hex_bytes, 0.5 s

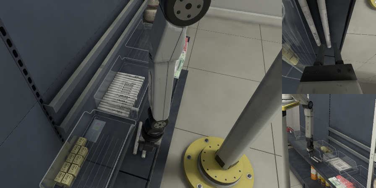R 25 682 345, -15 99 -3, 97 15 -18, 24. Camera 719, 1 75 66, 100 -1 0

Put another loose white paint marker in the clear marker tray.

8017E3824800800800A5A
